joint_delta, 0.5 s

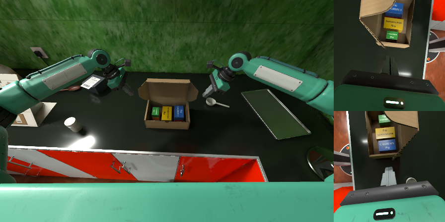R joints 77 52 -79 102 98 -72 -46, 593 -201 193, 2 42 -91, 100 3 4, 0. L joints 74 47 -74 97 97 -77 -50, 610 184 193, -1 -42 -91, -99 11 -4, 1. Torso joints 710. Base. Head 0 52. Camera 130 0 654, 62 0 -79, -1 -100 0

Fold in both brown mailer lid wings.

R520445502404515481289547 L516438513396502471289546 T499 B500500500
